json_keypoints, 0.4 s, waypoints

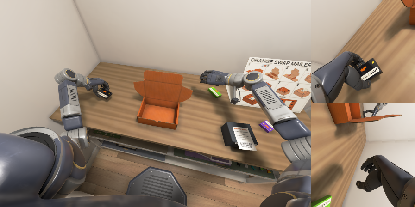R 691 -191 141, 71 14 -69, -8 99 12, 40, tips 15 19 125, 21 74 125, 4 74 125, -13 75 122, -28 77 109. L 537 461 64, 2 -1 -100, -94 35 -2, 53, tips 16 -10 124, 21 -78 125, 4 -77 125, -13 -77 122, -27 -74 109. Base. Head 12 53. Camera 107 16 615, 59 12 -80, 20 -98 0
{"right": {"points": [605.6, -208.5, 223.5, 693.8, -221.1, 137.6, 688.9, -161.7, 144.8], "thumb": [15.0, 18.9, 124.6], "index": [21.0, 73.8, 125.5], "middle": [3.8, 74.1, 125.3], "ring": [-12.6, 74.5, 122.0], "little": [-27.7, 76.7, 109.0]}, "left": {"points": [534.0, 461.8, 184.2, 502.7, 473.8, 63.4, 571.0, 448.4, 65.2], "thumb": [15.6, -9.7, 124.1], "index": [21.0, -77.7, 125.3], "middle": [3.6, -77.4, 125.5], "ring": [-12.7, -77.1, 121.5], "little": [-27.3, -73.7, 109.2]}, "base": [0.0, 0.0, 0.000], "head": [0.202, 0.921]}

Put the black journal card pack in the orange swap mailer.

{"right": {"points": [605.6, -208.6, 223.3, 693.7, -221.1, 137.4, 688.8, -161.7, 144.7], "thumb": [15.2, 19.0, 124.7], "index": [20.9, 73.1, 124.8], "middle": [3.8, 74.2, 125.3], "ring": [-12.5, 74.6, 122.0], "little": [-27.6, 77.1, 109.1]}, "left": {"points": [453.4, 410.7, 229.1, 435.0, 428.5, 108.4, 477.1, 388.8, 110.0], "thumb": [16.0, -29.0, 122.0], "index": [20.9, -67.8, 124.1], "middle": [3.7, -71.6, 124.2], "ring": [-12.5, -73.7, 121.2], "little": [-27.3, -73.4, 109.2]}, "base": [-0.1, 0.0, 0.000]}
